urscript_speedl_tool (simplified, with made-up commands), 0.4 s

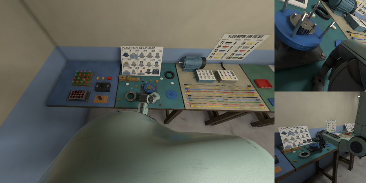R 145 886 423, 3 100 3, 78 -4 62, 9, tips 22 35 129, 24 74 131, 8 52 88, -13 49 78. Base. Camera 1772, 0 86 51, 100 0 0

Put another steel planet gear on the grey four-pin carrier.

speedl(in_tool([0.000, 0.000, -0.018, 0.00, 0.00, 0.00]), a=5)
rq_move(255)
set_thumb([0.002, 0.010, -0.003])
set_index([0.003, -0.006, -0.003])
set_middle([0.000, 0.000, -0.008])
set_ring([0.000, 0.000, -0.008])
set_base([0.000, 0.000, 0.000])
